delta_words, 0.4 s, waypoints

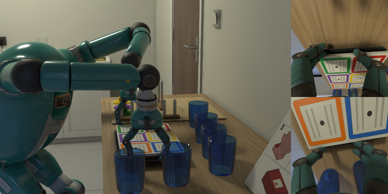R -1 396 966, -1 99 11, 100 1 1, 70, tips 0 -44 145, 12 43 146, -12 43 146. L -54 399 1288, 1 98 -20, 100 -1 1, 70, tips 0 44 145, 12 -43 147, -12 -43 147. Base. Camera 436, 0 22 97, 100 1 0

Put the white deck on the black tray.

R right 2 near 1 tipaway 1 open 1t500498500i500499500m500500501 L up 2 away 1 tipnear 1 cw 1 close 1t500500500i500499500m500503500 B500500500
